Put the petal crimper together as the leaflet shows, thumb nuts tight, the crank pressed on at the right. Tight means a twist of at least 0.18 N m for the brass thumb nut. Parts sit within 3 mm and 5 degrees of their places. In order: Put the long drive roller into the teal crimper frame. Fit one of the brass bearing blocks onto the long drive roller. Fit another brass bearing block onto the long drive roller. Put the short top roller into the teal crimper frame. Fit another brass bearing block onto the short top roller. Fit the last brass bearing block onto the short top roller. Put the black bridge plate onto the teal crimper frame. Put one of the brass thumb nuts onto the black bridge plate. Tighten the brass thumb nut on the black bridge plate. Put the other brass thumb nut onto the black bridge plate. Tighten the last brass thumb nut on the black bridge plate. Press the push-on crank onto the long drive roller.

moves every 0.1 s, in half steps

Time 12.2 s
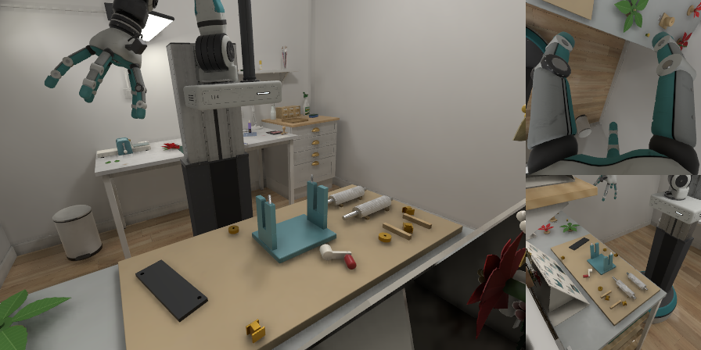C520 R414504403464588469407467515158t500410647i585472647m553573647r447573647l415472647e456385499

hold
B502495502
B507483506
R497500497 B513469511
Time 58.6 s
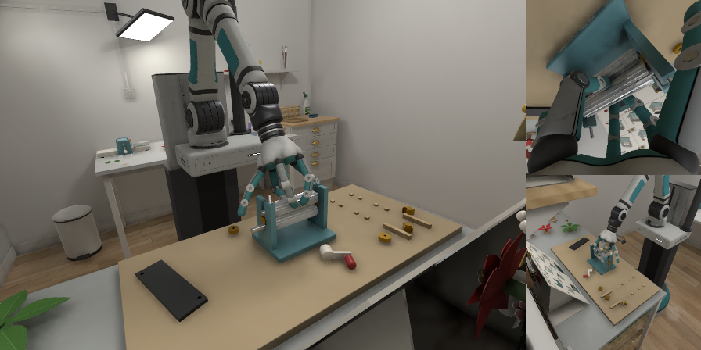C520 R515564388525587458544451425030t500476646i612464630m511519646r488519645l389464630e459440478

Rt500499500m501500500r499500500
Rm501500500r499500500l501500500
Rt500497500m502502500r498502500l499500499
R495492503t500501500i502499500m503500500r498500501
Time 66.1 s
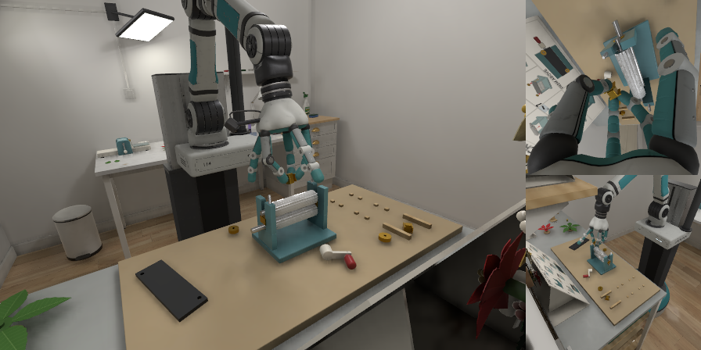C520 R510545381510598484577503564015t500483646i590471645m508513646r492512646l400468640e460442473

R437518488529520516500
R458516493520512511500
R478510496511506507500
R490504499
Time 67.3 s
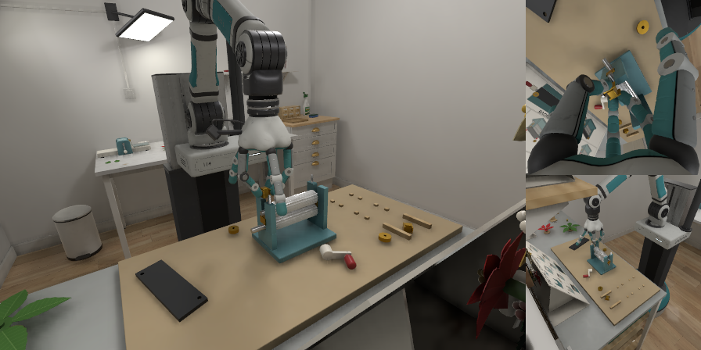C520 R500552379497600501584502554015t500483647i590471645m509512645r491512646l400468640e463446463

R498522501501502504500
R498524501
R498522501m502487495
R498512501500500500500
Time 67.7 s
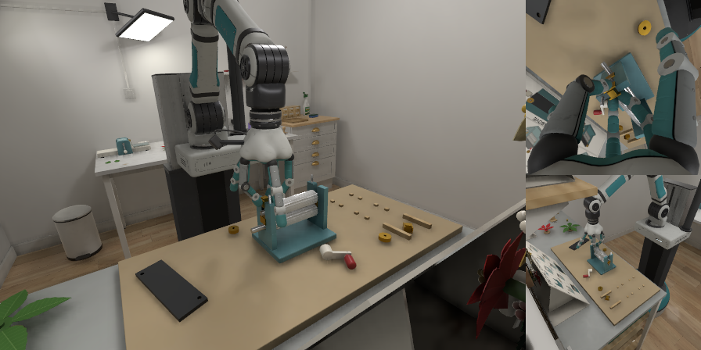C520 R500557379496600502584503553015t500483647i590471645m509512645r491511646l400468640e464447461

R498504501
hold
Rr499484493
Rt500515491m501491496r503491495
R498500501t500505498m501497499r500496499
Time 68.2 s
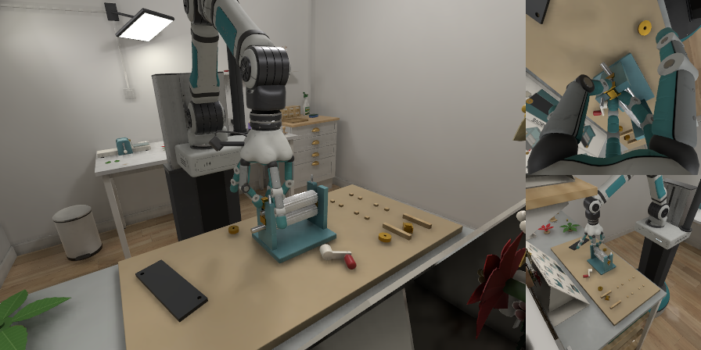C520 R500557379495600502584503553015t500483647i590471645m509512646r492512646l400468640e465447460

R498502501t500499500m501500500r499500500
Rr499500500
Rm501501500r498501500
Rt500500499
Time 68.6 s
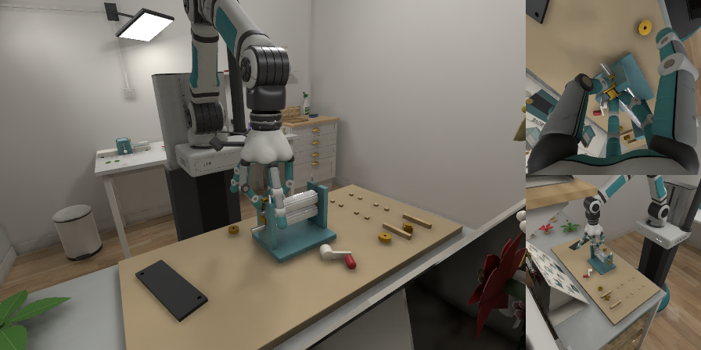C520 R500557379496600502584503553018t500480647i590471645m509513646r492512646l400468640e465447460

Rt500498499m502502499r497503500
Rt500493499i508498496m505506500r493508501l496499497
R498492501t500497500m503503500r495506501
R498480499t500497500i512496493m503504501r493508501l493498495
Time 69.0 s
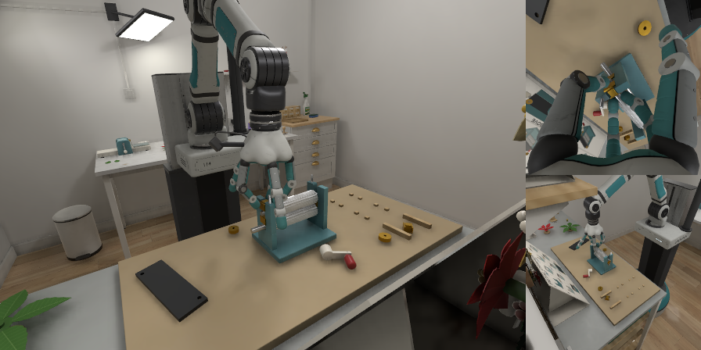C520 R500557379495600502584503553026t500477646i593470643m512517645r489516645l399467639e465447460

R505460503493502496500i512496492r497504501l493497494
R520440511480506489500i511496492m501502501r499501501l493498494
R547436525467512477500i509497492l496499497
R578448535455518466500i507498494r501499500l496499497
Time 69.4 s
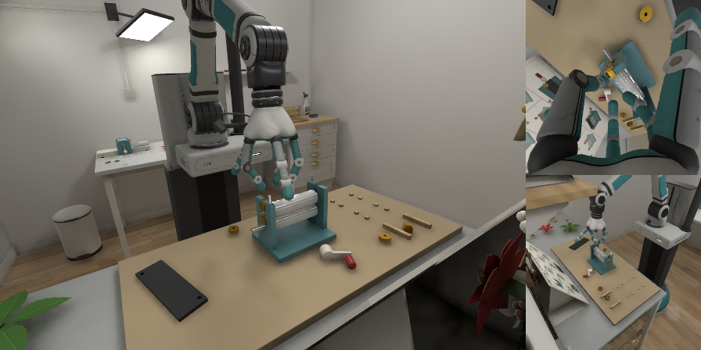C520 R506546381504599488587502549033t500475646i607465634m514519646r485520647l392465634e460442472

R601470539455524457500l496499496
R613494536464528449500i503499497l497499497
R613518527478532449500l496499496
R611536519496536451500i501500499l496498496
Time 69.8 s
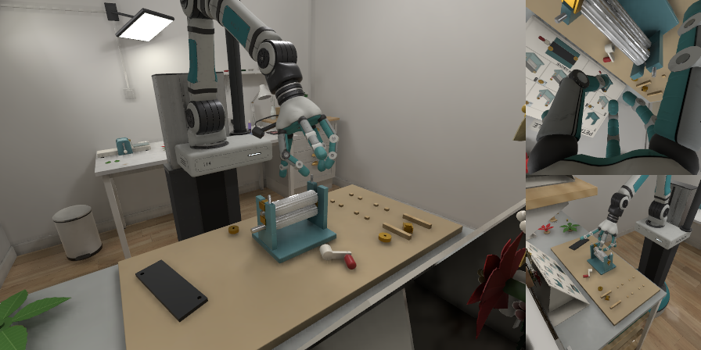C520 R530544388530586459593482531033t500475646i612464630m514519646r485520647l391465632e457439484

R611550510513540460500
R611558504527542470500l496499496
R609562502537542485500l497499497
R605564501546542500500
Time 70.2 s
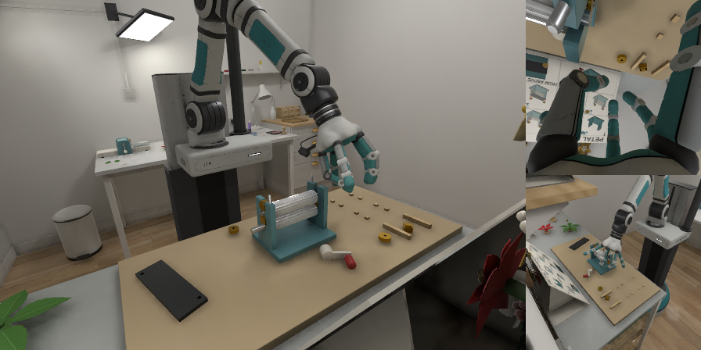C520 R555556389535586463592460496033t500475646i613464629m514519646r485520647l389464631e472445472

R598558499546538512500
R583548497542530519500
R571540498538524522500
R562534500531518525500
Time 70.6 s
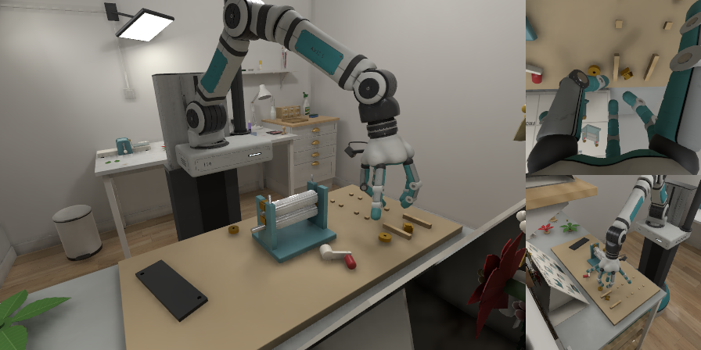C520 R574567390516598486591480463033t500475646i613464629m514519646r485520647l388464630e493461458

R551530501523514523500
R537524501516510517500
R522518502512506511500
R510508501507502506500
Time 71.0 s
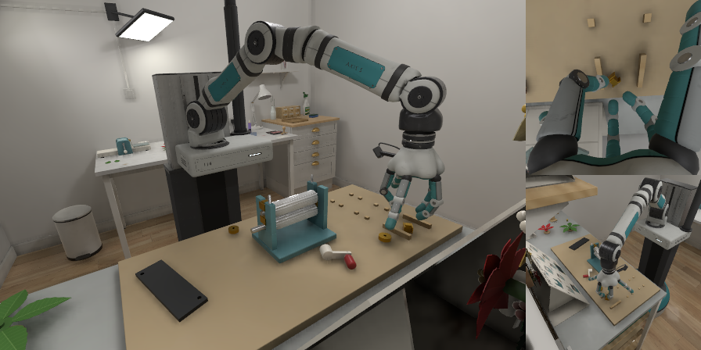C520 R582573390502600498589497454033t500475646i613464629m514519646r485520647l388464630e505477451

R504502501
R500498500500500500500
hold
hold
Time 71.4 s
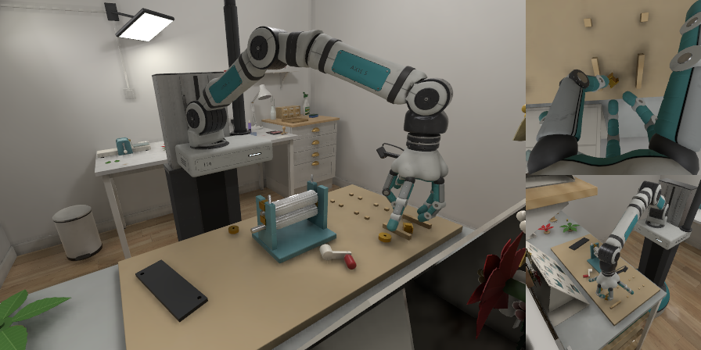C520 R583574390500600500589500454033t500475646i613464629m514519646r485520647l388464630e507479450

hold
R496518499
R495538497
R496538499
R498524499
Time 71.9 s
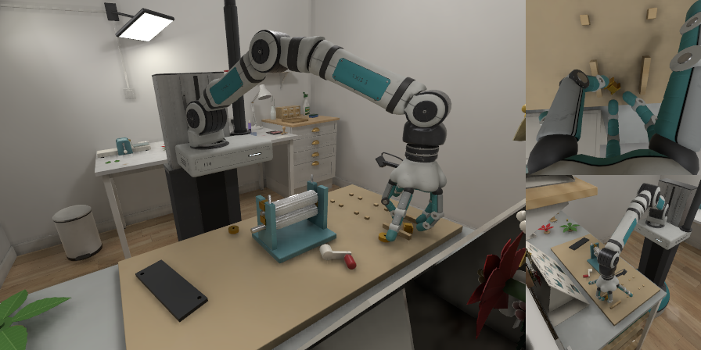C520 R583580390500600500589500454033t500475646i613464629m514519646r485520647l388464630e508481449

R498512501
hold
hold
hold
hold
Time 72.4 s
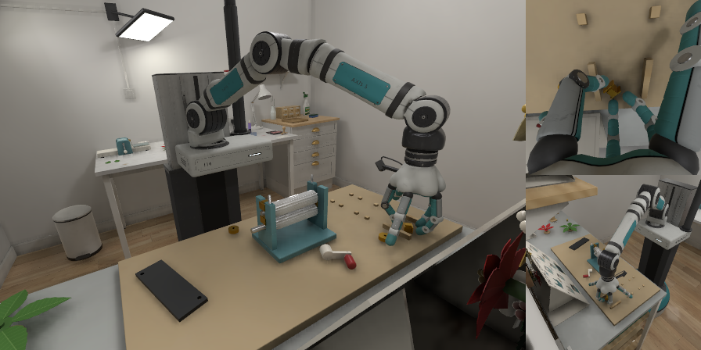C520 R583582390500600500589500454033t500475646i613464629m514519646r485520647l388464630e508482449

R496500501t500501500m499499500r501499500l499500499
R496502501t500505500m497496500r503496500
hold
R498500501t500505500m497496500r503496500
